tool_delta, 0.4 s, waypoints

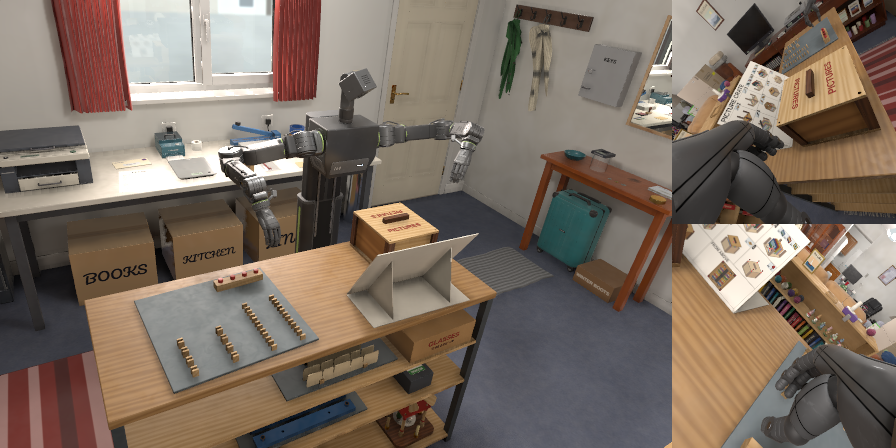R -149 914 1496, 1 100 1, 63 0 -78, 30, tips 13 18 105, 18 60 106, 3 60 105, -10 61 102, -23 63 92. L 581 781 1911, 0 100 0, 48 0 88, 81, tips 13 10 103, 18 -89 104, 3 -90 105, -11 -90 102, -24 -88 86. Base. Camera 1079, 4 48 87, 100 -9 0

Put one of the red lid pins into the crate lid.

R442485571500498499499t500500500i500500500m500500500r500500500l500500500 L500500500 B500500500
